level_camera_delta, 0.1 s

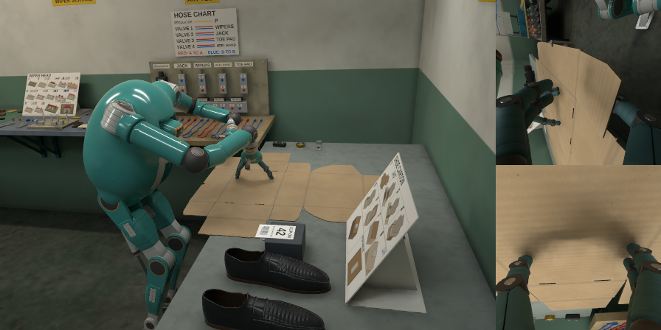R -13 717 1666, 5 93 35, -98 -2 21, 126, tips 0 -76 145, 12 75 146, -12 74 147. L -136 691 1863, -14 55 -83, 8 84 54, 72, tips 0 46 146, 12 -44 147, -12 -44 146. Base. Camera 735, -2 37 93, 100 6 0

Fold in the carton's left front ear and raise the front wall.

R500508499500500501500t500502501i500496501m500500500 L497463488501523499500t500499500i500500500m500500500
